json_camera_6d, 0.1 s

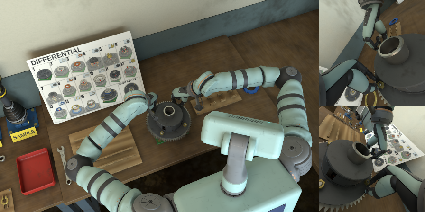R 81 -11 1277, 1 52 86, -92 -34 21, 3, tips 12 31 105, 12 57 107, 5 37 63. L -29 9 1269, 2 52 85, -41 78 -47, 1, tips 9 -28 105, 14 -48 105, 6 -36 63. Base. Camera 1180, -1 -52 -85
{"right": {"position": [0.081, -0.011, 1.277], "rotation": [-0.403, 0.785, -0.471, -0.915, -0.341, 0.215], "gripper": 0.003, "thumb": [0.012, 0.031, 0.105], "index": [0.012, 0.057, 0.107], "middle": [0.005, 0.037, 0.063]}, "left": {"position": [-0.029, 0.009, 1.269], "rotation": [0.914, 0.337, -0.226, -0.405, 0.782, -0.473], "gripper": 0.001, "thumb": [0.009, -0.028, 0.105], "index": [0.014, -0.048, 0.105], "middle": [0.006, -0.036, 0.063]}, "base": [0.000, 0.000, 0.000]}

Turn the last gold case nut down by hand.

{"right": {"position": [0.085, -0.016, 1.280], "rotation": [-0.400, 0.784, -0.475, -0.917, -0.336, 0.217], "gripper": 0.000, "thumb": [0.013, 0.029, 0.105], "index": [0.013, 0.047, 0.105], "middle": [0.005, 0.037, 0.063]}, "left": {"position": [-0.035, 0.007, 1.270], "rotation": [0.914, 0.336, -0.227, -0.405, 0.783, -0.471], "gripper": 0.000, "thumb": [0.014, -0.031, 0.105], "index": [0.013, -0.049, 0.105], "middle": [0.006, -0.036, 0.063]}, "base": [0.000, 0.000, 0.000]}
